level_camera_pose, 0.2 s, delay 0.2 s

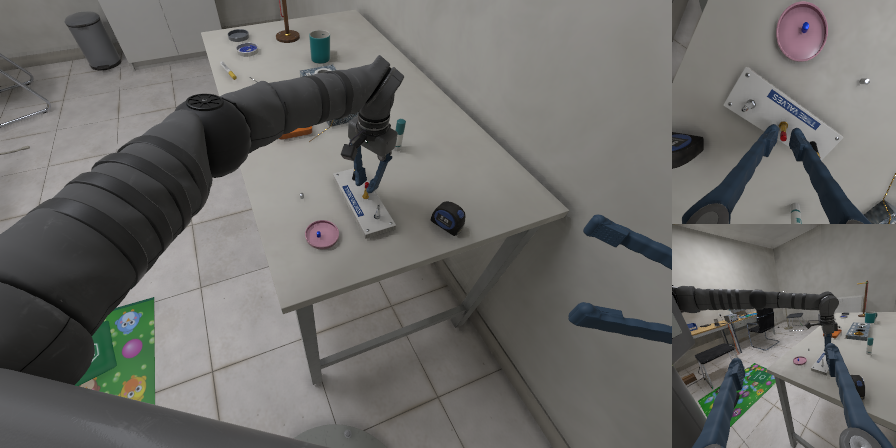R 304 343 205, -86 9 51, 51 -1 86, 124. L 75 572 579, 0 100 0, -73 0 68, 19. Camera 640, 0 79 62, 100 0 0
R576586301414509551551499586124 L519643395500600500427500568019

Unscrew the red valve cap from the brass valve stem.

L519643395500600500521500598019
